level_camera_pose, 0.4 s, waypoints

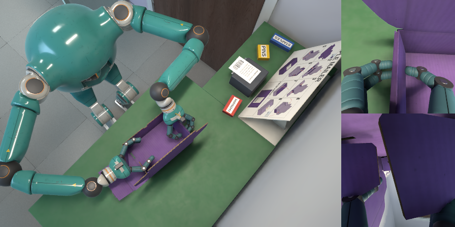R -147 1085 222, 77 18 62, -62 -7 78, 70, tips 0 -44 146, 12 44 146, -12 43 147. L 14 1139 301, 40 78 -48, -77 0 -64, 21, tips 0 21 130, 12 -17 131, -12 -16 131. Base. Camera 1159, -4 95 32, 100 4 0
R463771305577518562438493578070t500500500i500500500m500500500 L504785325540578452423500436021t500500500i500500500m500500500 B500500500

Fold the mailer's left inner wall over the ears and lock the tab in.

R463775306577514562438493578071t500499500i500498501 L504785325540577451423499436016t500496498i500505498m500505499
